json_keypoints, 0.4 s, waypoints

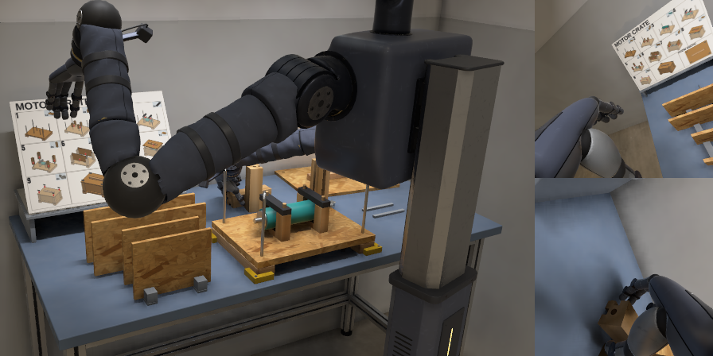R 667 -161 26, -8 -49 -87, 99 -17 0, 62, tips 15 8 124, 24 85 125, 6 86 125, -10 40 66, -21 39 60. L 427 446 422, 0 0 -100, -100 0 0, 96, tips 15 12 123, 21 -106 124, 4 -106 125, -13 -107 122, -28 -104 102. Base. Camera -630 985 737, 67 -66 -35, -69 -72 4
{"right": {"points": [677.0, -102.4, 130.6, 626.8, -153.9, 26.1, 707.6, -167.6, 26.3], "thumb": [15.2, 8.4, 124.2], "index": [24.1, 84.8, 125.5], "middle": [6.3, 85.8, 124.9], "ring": [-10.3, 40.1, 65.7], "little": [-21.2, 38.6, 59.7]}, "left": {"points": [427.4, 446.1, 542.2, 369.3, 446.0, 422.3, 485.3, 446.0, 422.2], "thumb": [15.0, 12.0, 123.1], "index": [21.1, -105.7, 124.2], "middle": [4.0, -106.2, 125.3], "ring": [-12.6, -106.9, 121.5], "little": [-28.2, -104.4, 102.2]}, "base": [0.0, 0.0, 0.000]}

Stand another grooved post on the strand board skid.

{"right": {"points": [677.9, -102.2, 130.9, 632.2, -154.7, 26.8, 702.8, -167.4, 26.9], "thumb": [15.2, 14.4, 124.2], "index": [24.1, 79.8, 125.5], "middle": [6.3, 80.8, 124.9], "ring": [-10.5, 41.9, 64.1], "little": [-21.6, 39.4, 58.8]}, "left": {"points": [427.7, 445.7, 543.0, 369.7, 445.6, 423.0, 485.7, 445.6, 423.0]}, "base": [0.1, 0.0, 0.001]}
